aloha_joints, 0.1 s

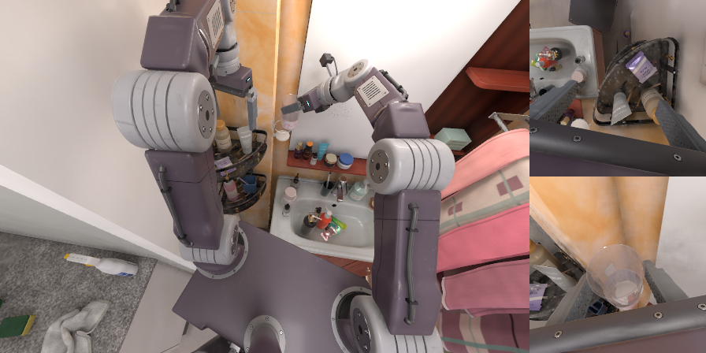R joints -25 45 54 41 51 118, 568 192 1386, 27 69 -67, 93 -37 0, 70. L joints 20 8 81 0 92 -20, 363 301 1445, 0 0 -100, 0 100 0, 110. Torso joints 920. Camera 6 32 1819, 49 23 -84, 43 -90 0
[0.357, 0.132, 1.407, 0.000, 1.602, -0.357, 1.00, -0.429, 0.778, 0.939, 0.715, 0.894, 2.065, 0.63, 0.920]

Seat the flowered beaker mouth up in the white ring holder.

[0.357, 0.129, 1.410, 0.000, 1.603, -0.358, 1.00, -0.456, 0.870, 0.824, 0.697, 0.886, 2.107, 0.59, 0.920]
